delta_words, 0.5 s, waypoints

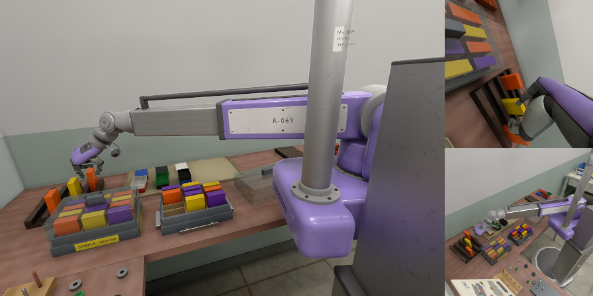R -494 307 682, -24 88 42, -87 0 -49, 14, tips 15 24 122, 15 70 123, 6 37 87, -9 31 78, -19 33 70. Base. Camera 441, -2 33 95, 100 5 0

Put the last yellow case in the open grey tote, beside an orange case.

R left 48 down 4 away 3 tipaway 1 cw 8 tipleft 1 close 1t500500500i500500500m500499500r500500500l500500501 B500500500
